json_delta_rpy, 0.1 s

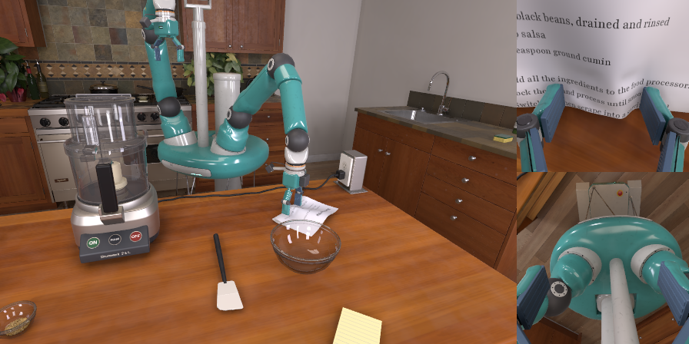R 301 40 452, 0 0 -100, 0 -100 0, 96. L 334 558 10, 0 0 -100, 99 -16 0, 70. Camera 1192 840 493, -84 -40 -37, -44 90 3

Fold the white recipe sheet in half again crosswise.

{"left": {"position": {"x": 0.1, "y": -0.3, "z": 0.8}, "rotation": {"roll": 0.2, "pitch": -0.1, "yaw": 0.0}, "grip": 0.63}}
